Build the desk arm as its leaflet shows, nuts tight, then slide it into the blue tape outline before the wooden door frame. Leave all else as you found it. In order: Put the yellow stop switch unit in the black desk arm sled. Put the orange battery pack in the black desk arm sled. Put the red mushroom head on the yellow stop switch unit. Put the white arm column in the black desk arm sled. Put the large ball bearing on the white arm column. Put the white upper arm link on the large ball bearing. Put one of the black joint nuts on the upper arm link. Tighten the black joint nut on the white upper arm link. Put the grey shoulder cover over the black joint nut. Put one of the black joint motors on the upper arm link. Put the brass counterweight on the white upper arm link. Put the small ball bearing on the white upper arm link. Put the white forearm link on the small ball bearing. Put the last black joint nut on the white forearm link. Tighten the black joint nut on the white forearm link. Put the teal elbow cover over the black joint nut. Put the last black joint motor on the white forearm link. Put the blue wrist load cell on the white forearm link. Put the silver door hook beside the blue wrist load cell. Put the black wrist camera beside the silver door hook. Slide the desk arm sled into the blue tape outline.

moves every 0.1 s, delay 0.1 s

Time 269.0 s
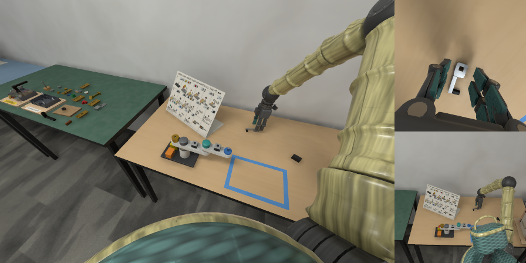C545 R601663423500600499497499400047e611513346 E484545

hold
hold
R500508499
R500515499500502500500
R500518499
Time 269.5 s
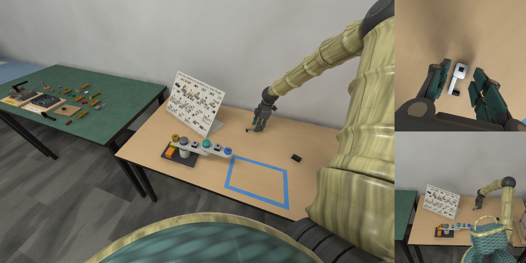C545 R601667423500600500496500400047e610515348 E484545

R499515499501501500488
R499508499
R499501499500500500469
R500499500500500500500
R500499500
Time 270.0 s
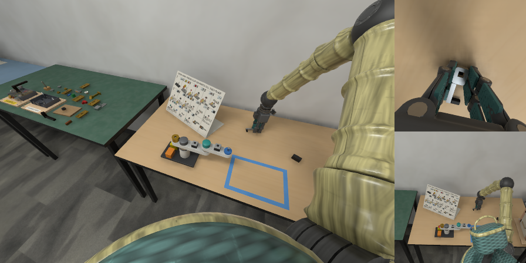C545 R601671423500600500495500400025e610517350 E484545

hold
hold
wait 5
R498491498500499500500
R496483496500497500500
R490476490500489500500e506483486
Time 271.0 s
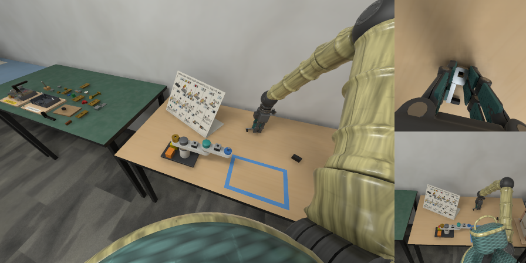C545 R600669422500600500496500400025e610514347 E484545

R484473483500480500500e509479481
R479475476500473500500e508478480
R476478472500468499500e509481480
R474480471500466499500
R474481470499466500500
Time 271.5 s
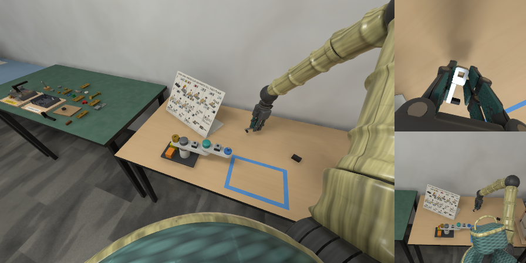C545 R591656411500600501542501409025e614503337 E484545

R474481470499466500500e512487480
R474481470500466500500e513489480
R474481471500467500500e512490481
R473480471499466500500e512492482
R473481470499466500500e512493483
